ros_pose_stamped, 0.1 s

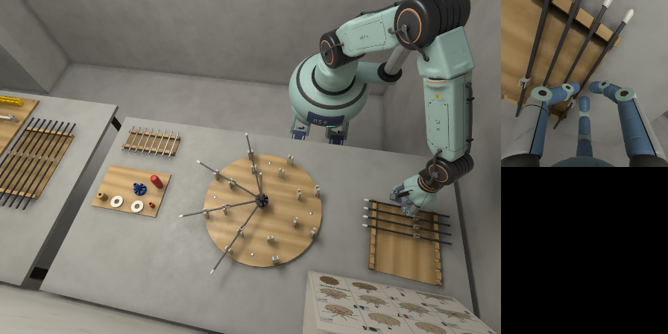R 388 269 48, 1 0 -100, -100 5 -1, 18, tips 0 -17 146, 15 9 147, -15 9 147. Base. Camera 795 -116 929, -46 -14 -88, -19 98 -5
pose: {position: {x: 0.3877, y: 0.2689, z: 0.0482}, orientation: {x: -0.689, y: 0.725, z: -0.003, w: 0.001}}
gripper: {position: 0.0184}
thumb: {thumb_x: 0.0000, thumb_y: -0.0172, thumb_z: 0.1463}
index: {index_x: 0.0150, index_y: 0.0085, index_z: 0.1466}
middle: {middle_x: -0.0149, middle_y: 0.0086, middle_z: 0.1466}
base: {forward: 0.0000, left: 0.0000, turn_left: 0.000}

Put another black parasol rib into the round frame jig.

pose: {position: {x: 0.3875, y: 0.2686, z: 0.0360}, orientation: {x: -0.689, y: 0.725, z: 0.000, w: 0.001}}
gripper: {position: 0.0183}
thumb: {thumb_x: 0.0000, thumb_y: -0.0170, thumb_z: 0.1463}
index: {index_x: 0.0153, index_y: 0.0086, index_z: 0.1467}
middle: {middle_x: -0.0152, middle_y: 0.0089, middle_z: 0.1467}
base: {forward: 0.0000, left: -0.0001, turn_left: 0.000}
